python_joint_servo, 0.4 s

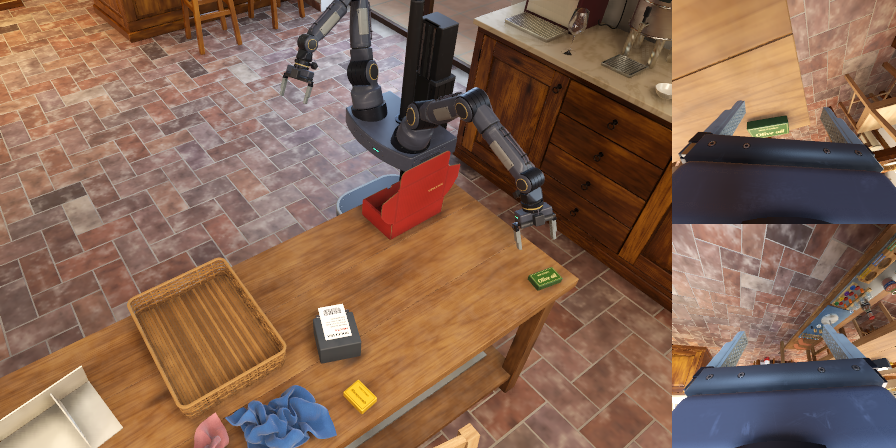R joints -22 -10 -28 129 -12 31 -27, 385 -250 914, 49 21 -85, -40 92 0, 110. L joints 74 34 -19 63 10 41 -23, 102 841 814, -2 40 -91, -92 35 18, 110. Torso joints 397. Base. Camera 1346 1465 2112, -40 -58 -71, -82 57 0
right.servo_j([-0.380, -0.178, -0.492, 2.245, -0.214, 0.544, -0.478])
right.gripper.move(0.110)
left.servo_j([1.288, 0.588, -0.338, 1.095, 0.168, 0.720, -0.406])
left.gripper.move(0.110)
torso.move(0.397)
base.move(0.000, 0.000, 0.000)

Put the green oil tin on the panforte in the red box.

right.servo_j([-0.380, -0.176, -0.493, 2.246, -0.213, 0.541, -0.480])
left.servo_j([1.372, 0.623, -0.130, 0.999, 0.087, 0.616, -0.190])
